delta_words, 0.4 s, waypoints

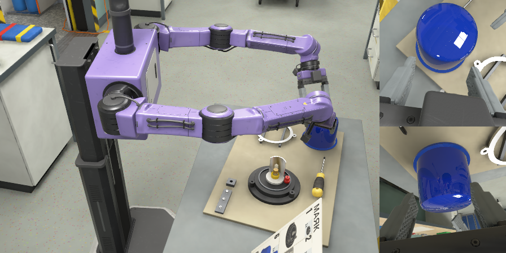R 425 890 1134, 29 79 55, -89 0 47, 76. L 442 885 1267, 13 79 -60, -98 0 -21, 76. Base. Camera 1864, -2 61 79, 100 3 0

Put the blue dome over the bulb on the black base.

R right 3 down 41 away 10 L right 1 down 44 near 15 tipaway 0
